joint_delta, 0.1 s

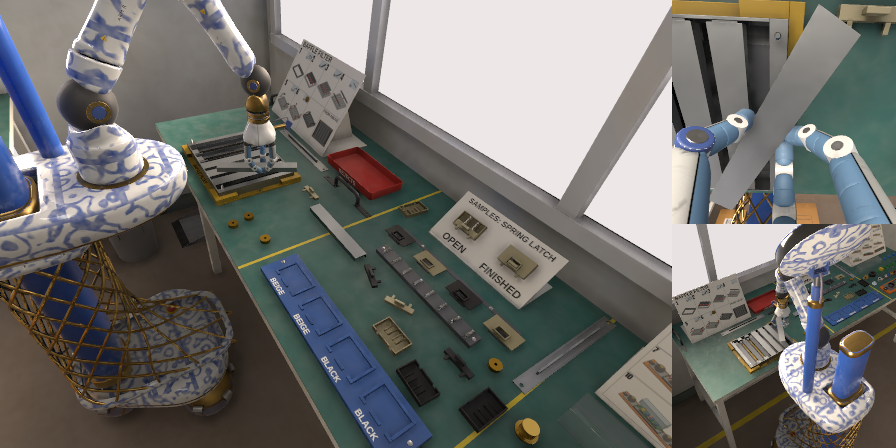R joints -16 29 -28 125 26 31 86, 425 -53 73, 0 0 -100, -46 -89 0, 23, tips 0 -39 151, 7 5 147, -8 5 147. Torso joints 592. Base. Camera 80 -937 677, 44 62 -66, 84 -53 6

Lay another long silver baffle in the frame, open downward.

R424490529509484493517485t500514498i498491497m503490497
